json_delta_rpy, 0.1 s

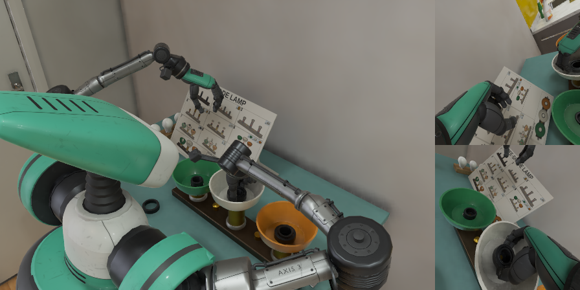R 418 -9 148, -1 0 -100, 87 49 -1, 48, tips 15 14 124, 23 77 125, 7 77 125, -10 43 56, -22 42 51. L 539 229 273, 10 -10 -99, -70 70 -14, 27, tips 15 -25 125, 21 -68 125, 4 -67 125, -13 -68 122, -27 -71 109. Base. Camera -137 -504 823, 57 59 -57, 71 -71 -1

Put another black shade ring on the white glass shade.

{"right": {"position": {"x": -0.2, "y": -0.3, "z": -0.1}, "rotation": {"roll": 0.1, "pitch": -0.1, "yaw": -11.5}, "grip": 0.34, "middle": {"middle_x": -0.8, "middle_y": -0.6, "middle_z": -1.0}}}
